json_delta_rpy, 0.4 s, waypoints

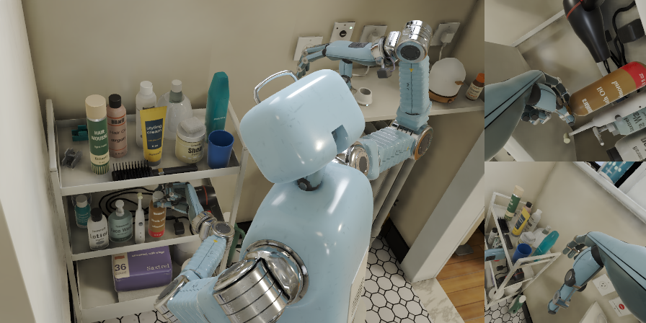R 214 -427 1060, 0 1 -100, 99 -14 0, 108, tips 16 23 126, 25 155 127, 7 155 127, -11 156 122, -28 156 103. L 536 -204 633, 87 46 -17, -47 88 -2, 27, tips 17 -65 127, 26 -109 127, 7 -108 127, -10 -62 63, -21 -61 55. Camera 2 623 1749, 25 -68 -69, -88 -46 14

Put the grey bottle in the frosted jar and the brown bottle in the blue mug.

{"right": {"position": {"x": -0.4, "y": 0.2, "z": 0.4}, "rotation": {"roll": -0.4, "pitch": 0.6, "yaw": 0.0}, "middle": {"middle_x": 0.0, "middle_y": -0.1, "middle_z": 0.0}, "ring": {"ring_x": 0.0, "ring_y": -0.1, "ring_z": 0.0}}, "left": {"position": {"x": -21.6, "y": 17.6, "z": 21.2}, "rotation": {"roll": 0.1, "pitch": -0.2, "yaw": -8.1}, "grip": 0.12, "thumb": {"thumb_x": 0.5, "thumb_y": -9.6, "thumb_z": -1.3}, "index": {"index_x": -0.9, "index_y": 7.3, "index_z": -1.1}, "middle": {"middle_x": -0.5, "middle_y": 6.8, "middle_z": -1.9}, "ring": {"ring_x": 0.0, "ring_y": 0.1, "ring_z": -4.6}, "little": {"little_x": -0.1, "little_y": -1.0, "little_z": -3.5}}}
